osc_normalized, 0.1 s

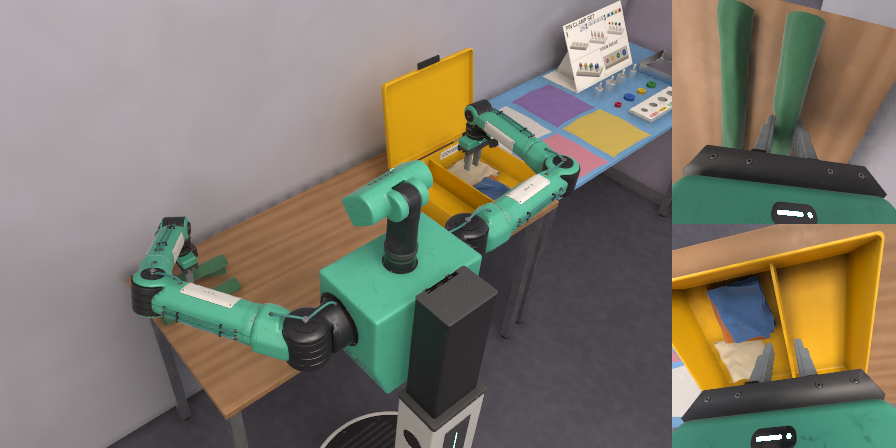R 455 -718 178, -1 -1 -100, 1 100 -1, 30. L 721 257 48, 1 -1 -100, 100 0 1, 26. Base. Camera -662 728 1519, 59 -45 -67, -62 -79 -1

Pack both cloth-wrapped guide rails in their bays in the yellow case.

[0.000, 0.000, 0.000, 0.000, 0.000, 0.000, 0.45, -0.015, 0.010, 0.065, 0.000, 0.000, 0.000, 0.70, 0.000, 0.000, 0.000]
